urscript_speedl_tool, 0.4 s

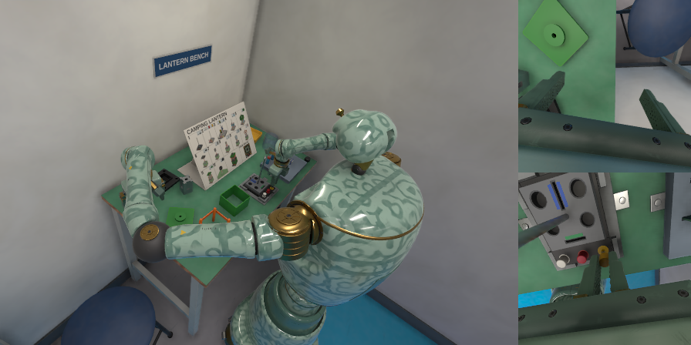R 249 863 876, 1 100 -1, 57 0 82, 13. L -249 777 594, 0 100 1, -76 1 -64, 110. Base. Camera 923, 14 67 73, 98 -20 0

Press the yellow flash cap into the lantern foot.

speedl(in_tool([0.000, -0.003, 0.016, 0.00, 0.02, -0.03]), a=5) # right
rq_move(255) # right
speedl(in_tool([0.000, 0.000, 0.000, 0.00, 0.00, 0.00]), a=5) # left
rq_move(0) # left
set_base([0.000, 0.000, 0.000])
